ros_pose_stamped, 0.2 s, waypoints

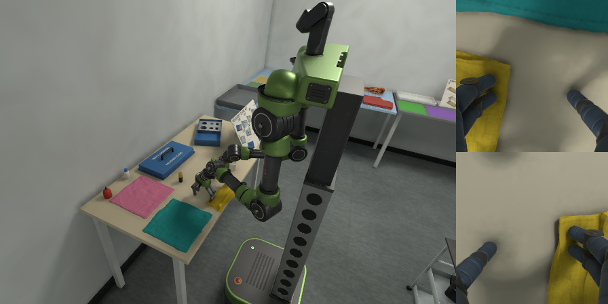R 404 -91 19, -1 0 -100, -100 3 1, 85, tips 0 -52 146, 12 50 147, -12 50 146. L 432 82 19, 0 0 -100, 100 1 0, 85, tips 0 51 146, 12 -50 147, -12 -50 146. Base. Camera -72 979 1014, 32 -77 -56, -91 -42 6
right_pose: {position: {x: 0.4038, y: -0.0906, z: 0.0187}, orientation: {x: 0.695, y: -0.719, z: -0.001, w: 0.003}}
right_gripper: {position: 0.0851}
right_thumb: {thumb_x: 0.0000, thumb_y: -0.0518, thumb_z: 0.1457}
right_index: {index_x: 0.0115, index_y: 0.0505, index_z: 0.1469}
right_middle: {middle_x: -0.0115, middle_y: 0.0504, middle_z: 0.1459}
left_pose: {position: {x: 0.4324, y: 0.0825, z: 0.0187}, orientation: {x: -0.703, y: -0.711, z: 0.001, w: 0.001}}
left_gripper: {position: 0.0846}
left_thumb: {thumb_x: 0.0000, thumb_y: 0.0514, thumb_z: 0.1458}
left_index: {index_x: 0.0115, index_y: -0.0504, index_z: 0.1468}
left_middle: {middle_x: -0.0115, middle_y: -0.0502, middle_z: 0.1465}
base: {forward: 0.0000, left: 0.0000, turn_left: 0.000}

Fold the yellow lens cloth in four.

right_pose: {position: {x: 0.3948, y: -0.0909, z: 0.0171}, orientation: {x: 0.695, y: -0.719, z: 0.003, w: -0.002}}
right_gripper: {position: 0.0867}
right_thumb: {thumb_x: 0.0000, thumb_y: -0.0524, thumb_z: 0.1455}
right_index: {index_x: 0.0115, index_y: 0.0520, index_z: 0.1465}
right_middle: {middle_x: -0.0115, middle_y: 0.0503, middle_z: 0.1469}
left_pose: {position: {x: 0.4164, y: 0.0831, z: 0.0172}, orientation: {x: -0.706, y: -0.708, z: 0.001, w: 0.006}}
left_gripper: {position: 0.0848}
left_thumb: {thumb_x: 0.0000, thumb_y: 0.0519, thumb_z: 0.1458}
left_index: {index_x: 0.0115, index_y: -0.0518, index_z: 0.1474}
left_middle: {middle_x: -0.0115, middle_y: -0.0512, middle_z: 0.1474}
base: {forward: 0.0000, left: -0.0005, turn_left: 0.000}
